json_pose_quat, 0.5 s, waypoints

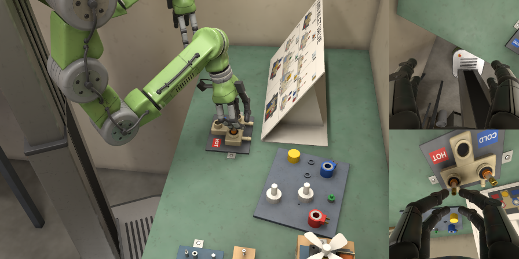R 406 -147 91, 21 -20 -96, 68 74 0, 16, tips 18 -16 147, 18 16 147, -18 15 146, -18 -16 147. L 349 206 190, 0 0 -100, 0 -100 0, 126, tips 18 74 147, 18 -74 147, -18 -74 147, -18 74 147. Base. Camera 136 -987 908, 12 72 -69, 96 -25 -9
{"right": {"position": [0.406, -0.147, 0.091], "rotation": [0.137, 0.359, 0.921, -0.056], "gripper": 0.016, "thumb": [0.018, -0.016, 0.147], "index": [0.018, 0.016, 0.147], "middle": [-0.018, 0.015, 0.146], "ring": [-0.018, -0.016, 0.147]}, "left": {"position": [0.349, 0.206, 0.190], "rotation": [0.000, -1.000, 0.000, 0.001], "gripper": 0.126, "thumb": [0.018, 0.074, 0.147], "index": [0.018, -0.074, 0.147], "middle": [-0.018, -0.074, 0.147], "ring": [-0.018, 0.074, 0.147]}, "base": [0.000, 0.000, 0.000]}

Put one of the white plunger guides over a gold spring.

{"right": {"position": [0.412, -0.229, 0.113], "rotation": [0.092, 0.312, 0.945, -0.031], "gripper": 0.032, "thumb": [0.018, -0.024, 0.147], "index": [0.018, 0.024, 0.147], "middle": [-0.018, 0.024, 0.147], "ring": [-0.018, -0.024, 0.147]}, "left": {"rotation": [0.001, -1.000, 0.000, 0.002]}}
